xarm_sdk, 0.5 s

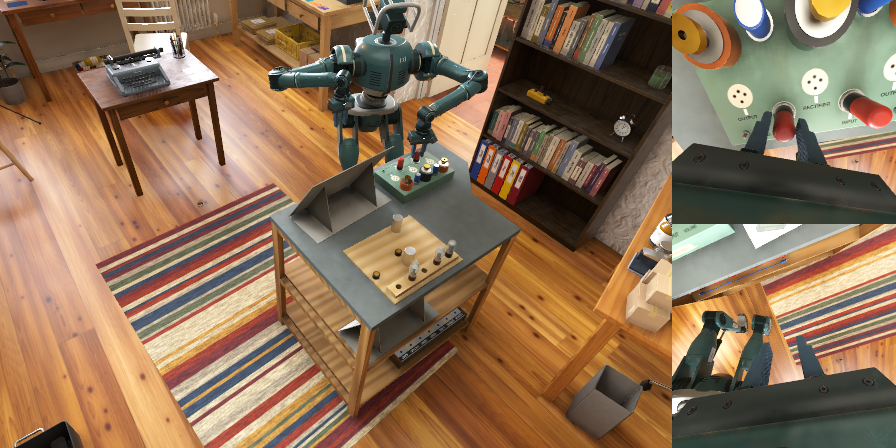R 317 -271 214, -1 0 -100, 33 -94 -1, 34. L 445 71 96, -1 0 -100, 1 -100 0, 34. Base. Camera 1977 -727 1282, -68 19 -70, 22 97 5
right.set_servo_cartesian([317.3, -271.5, 213.7, -179.6, 0.5, 19.1])
right.set_gripper_position(266)
left.set_servo_cartesian([445.4, 71.4, 95.9, -179.9, 0.3, 0.4])
left.set_gripper_position(266)
base.move(0.0, 0.0, 0.0)

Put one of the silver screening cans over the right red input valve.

right.set_servo_cartesian([317.4, -271.6, 213.9, -179.6, 0.5, 19.1])
left.set_servo_cartesian([429.2, 96.6, 196.7, -180.0, 0.1, 0.4])
